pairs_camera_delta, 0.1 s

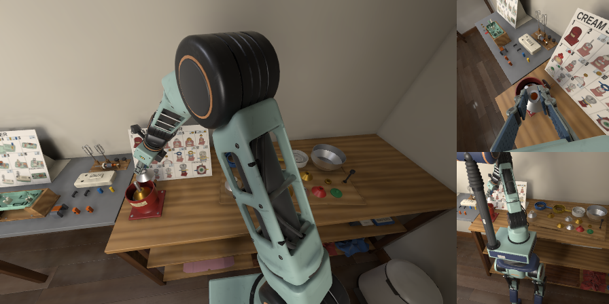R -352 64 670, -56 50 66, 28 -64 72, 27. Base. Camera 761, 0 -74 -67

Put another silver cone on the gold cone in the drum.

position x=-36 y=+15 z=+1 rotation rx=+0.2 ry=-0.2 rz=+0.4 grip=-6 | base forward=+0 left=+0 turn_left=+0.0
